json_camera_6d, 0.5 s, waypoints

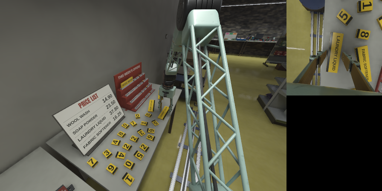R 197 134 1022, 0 85 53, -87 -26 42, 70. Base. Head -23 32. Camera 689, 0 -85 -53
{"arm": {"position": [0.197, 0.134, 1.022], "rotation": [-0.497, 0.457, -0.738, -0.868, -0.260, 0.424], "gripper": 0.070}, "base": [0.000, 0.000, 0.000], "head": [-0.403, 0.557]}

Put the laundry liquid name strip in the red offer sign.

{"arm": {"position": [0.198, 0.142, 1.026], "rotation": [-0.498, 0.464, -0.733, -0.867, -0.260, 0.425], "gripper": 0.070}, "base": [0.000, 0.000, 0.000], "head": [-0.402, 0.557]}
